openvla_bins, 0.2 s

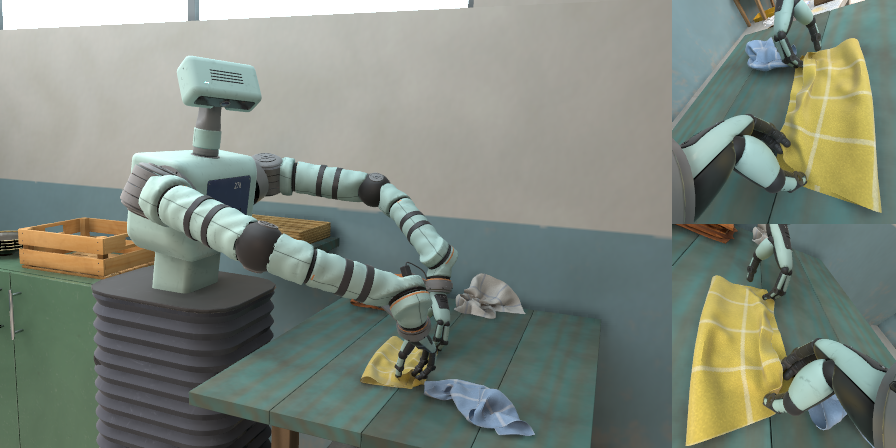R 147 302 1270, -36 88 30, 84 16 52, 31, tips 13 18 105, 18 61 105, 3 61 106. L 211 273 1462, -36 88 29, -41 -43 80, 37, tips 13 -14 105, 18 -64 106, 4 -64 105. Base. Camera 1324, 3 -99 -16

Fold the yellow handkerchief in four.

131 128 125 124 129 120 96 128 128 128 128 128 128 128 128 128 133 128 126 124 130 117 119 128 128 128 128 128 128 128 128 128 128 128 128
